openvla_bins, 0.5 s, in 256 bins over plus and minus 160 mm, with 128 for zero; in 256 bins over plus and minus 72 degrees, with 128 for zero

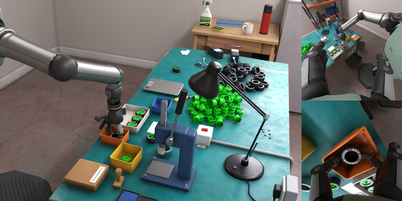R -167 164 1679, -3 87 48, -58 -41 70, 53, tips 0 -36 145, 23 93 137, 0 34 147, -23 93 137. L -452 -537 1724, 34 82 -45, -92 21 -32, 126, tips 0 76 145, 23 -74 147, 0 -74 147, -23 -74 147. Camera 987, 4 -88 -48

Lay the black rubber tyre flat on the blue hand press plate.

129 116 122 128 128 128 76 128 128 128 128 128 128 128 128 128 128 128 128 128 128 128 128 128 128 255 128 128 128 128 128 128 128 128 128 128 128 128
